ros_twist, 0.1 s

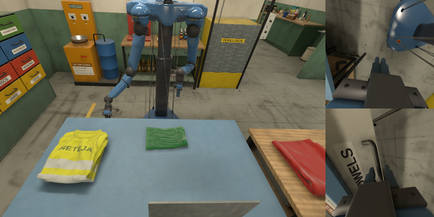R 484 -509 690, 71 0 -71, -71 1 -71, 30. L 264 125 861, 10 0 -99, -99 0 -10, 6. Base. Camera 1436 -103 1690, -76 6 -65, 4 100 5

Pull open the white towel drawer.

right_twist: {linear: {x: 0.022, y: -0.003, z: -0.019}, angular: {x: 0.01, y: 0.04, z: 0.00}}
right_gripper: {position: 0.030}
left_twist: {linear: {x: 0.000, y: 0.000, z: 0.000}, angular: {x: 0.00, y: 0.00, z: 0.00}}
left_gripper: {position: 0.008}
cmd_vel: {linear: {x: 0.000, y: 0.000}, angular: {z: 0.00}}
